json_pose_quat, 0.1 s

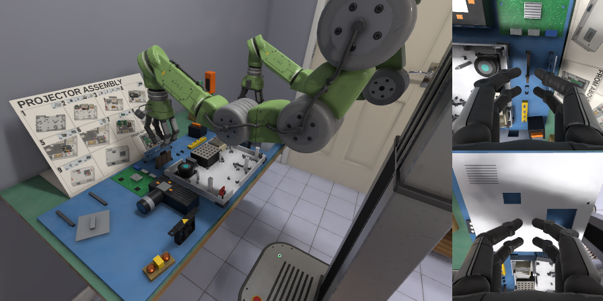R 471 -259 128, 1 0 -100, -100 -4 -1, 14, tips 18 -15 146, 18 15 146, -18 16 146, -18 -15 146. L 581 163 109, 0 0 -100, 100 2 0, 20, tips 18 18 147, 18 -18 147, -18 -18 147, -18 18 146. Base. Camera 50 623 506, 43 -73 -53, -84 -55 6
{"right": {"position": [0.471, -0.259, 0.128], "rotation": [0.003, -0.723, 0.691, -0.001], "gripper": 0.014, "thumb": [0.018, -0.015, 0.146], "index": [0.018, 0.015, 0.146], "middle": [-0.018, 0.016, 0.146], "ring": [-0.018, -0.015, 0.146]}, "left": {"position": [0.581, 0.163, 0.109], "rotation": [0.001, 0.699, 0.716, 0.001], "gripper": 0.020, "thumb": [0.018, 0.018, 0.147], "index": [0.018, -0.018, 0.147], "middle": [-0.018, -0.018, 0.147], "ring": [-0.018, 0.018, 0.146]}, "base": [0.000, 0.000, 0.000]}

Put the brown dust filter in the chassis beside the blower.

{"right": {"position": [0.472, -0.258, 0.129], "middle": [-0.018, 0.016, 0.147], "ring": [-0.018, -0.016, 0.146]}, "left": {"position": [0.581, 0.165, 0.109], "gripper": 0.021, "thumb": [0.018, 0.019, 0.147], "index": [0.018, -0.019, 0.147], "ring": [-0.018, 0.019, 0.147]}, "base": [0.000, 0.000, 0.001]}
